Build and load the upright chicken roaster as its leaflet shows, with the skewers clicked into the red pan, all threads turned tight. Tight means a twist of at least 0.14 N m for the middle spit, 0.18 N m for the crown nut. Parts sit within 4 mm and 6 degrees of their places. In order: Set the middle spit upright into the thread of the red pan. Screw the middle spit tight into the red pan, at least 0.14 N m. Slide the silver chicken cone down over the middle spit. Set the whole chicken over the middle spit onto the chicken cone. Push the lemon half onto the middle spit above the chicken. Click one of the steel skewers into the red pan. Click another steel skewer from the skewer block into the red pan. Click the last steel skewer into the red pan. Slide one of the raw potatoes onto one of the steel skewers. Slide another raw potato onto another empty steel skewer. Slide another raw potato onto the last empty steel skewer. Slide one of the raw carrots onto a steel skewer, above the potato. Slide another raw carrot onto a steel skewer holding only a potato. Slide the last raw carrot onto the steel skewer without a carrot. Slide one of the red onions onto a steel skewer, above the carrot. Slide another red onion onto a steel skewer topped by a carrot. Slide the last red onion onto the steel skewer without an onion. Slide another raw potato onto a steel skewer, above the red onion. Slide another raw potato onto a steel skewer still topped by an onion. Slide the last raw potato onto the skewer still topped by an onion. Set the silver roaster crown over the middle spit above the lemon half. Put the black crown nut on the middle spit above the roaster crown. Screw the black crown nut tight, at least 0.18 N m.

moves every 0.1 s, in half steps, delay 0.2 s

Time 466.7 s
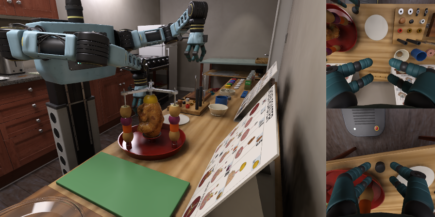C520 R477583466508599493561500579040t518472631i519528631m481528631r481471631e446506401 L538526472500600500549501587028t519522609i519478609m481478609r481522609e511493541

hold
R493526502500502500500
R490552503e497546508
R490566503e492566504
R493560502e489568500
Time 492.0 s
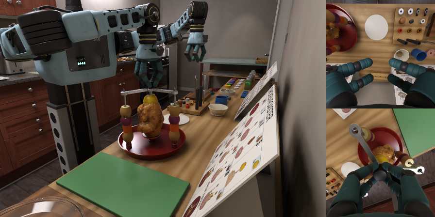C520 R488536420500600500414500449005t518488632i519510631m481513631r481485631e431495370 L538526472500600500549501587028t519522609i519478609m481478609r481522609e511494541

R498498499501620498500i500486493r500517492
R498498499501636498500t500509495i500485491m500481490r500519491e496488499
R498498499501640498500t500510495i500482490m500479489r500521490
R498498499500642500500t499511493i500480488m500477487r500523488
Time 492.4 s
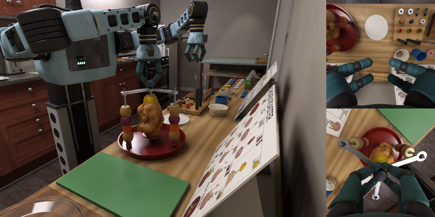C520 R488537420500600500400500502000t519495630i519507630m481511631r481488631e431494370 L538526472500600500549501587028t519522609i519478609m481478609r481522609e511494541

R499498497500642500500t499511494i500481489
R499498497500644500500e499490502
R499498497501642498500m500477488
R499498497501642498500
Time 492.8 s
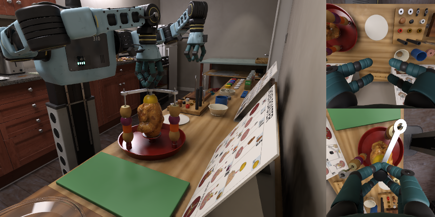C520 R488537420499600500435500576000t519496629i519507630m481511631r481489630e431492370 L538526473500600500549501587028t519522609i519478609m481478609r481522609e511494540

R499496496501642498500e499486502
R499498496500644500500
R499498496500644500500
R499498496500644500500e501486504
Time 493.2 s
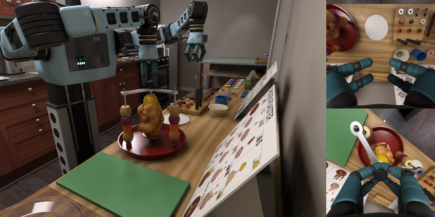C520 R488537420500600500513500599000t519496629i519507630m481511631r481489630e430490370 L538526473500600499549501587028t519522609i519478609m481478609r481522609e511494540

R498498495500642500500
R498496495501642498500
R498498495501642498500e496484501
R498498495501642498500
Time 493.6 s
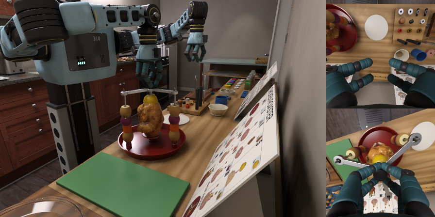C520 R488537420499600500583500556000t519496629i519507630m481511631r481489630e430489370 L538526473500600500549501587028t519522609i519478609m481478609r481522609e511494540

R496496494500642500500
R496498494500642500500e497482503
R496498494500644500500
R496496494501644498500
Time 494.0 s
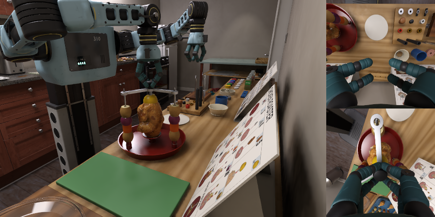C520 R488537420500600500597500476000t519496629i519507630m481511631r481489630e429486371 L538526473500600499549501587028t519522609i519478609m481478609r481522609e511494540

R493496495501642498500e495480502
R495496496501642498500e496478505
R495498496501642498500
R494498498501642498500
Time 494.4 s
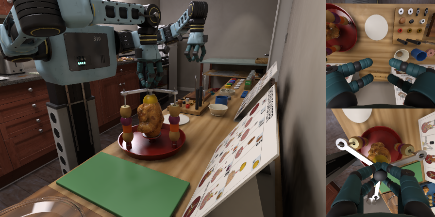C520 R489537420500600500546500411000t519496629i519507630m481510631r481489630e428482371 L538526472500600500549501587028t519522609i519478609m481478609r481522609e511493540

R494498498501638498500e495478507
R494496498501620498500
R496496499500594500500
R496496499500556500500
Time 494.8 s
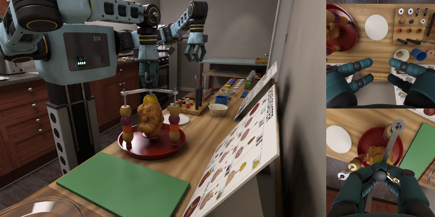C520 R488537420500600500466500406000t519496629i519507630m481510631r481489630e428479372 L538526472500600500549501587028t519522609i519478609m481478609r481522609e511494540

hold
R496496499501508498500t499506497i500487494m500484493r500515493
Rt499507497i500486493m500483492r500517492
Rt499507497i500487494m500484493r500516493
